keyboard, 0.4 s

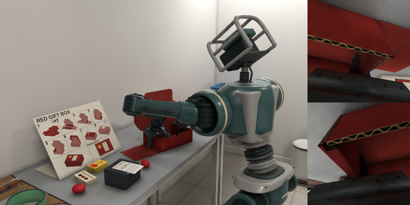R 148 587 1608, -26 91 33, -78 1 -62, 9. L -34 592 1454, -27 91 32, -76 0 -65, 5. Base. Camera 1390, -1 23 97, 100 2 0

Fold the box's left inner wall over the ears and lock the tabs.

R> a2 r3 s1 k1 j1 x9 L> r7 z9
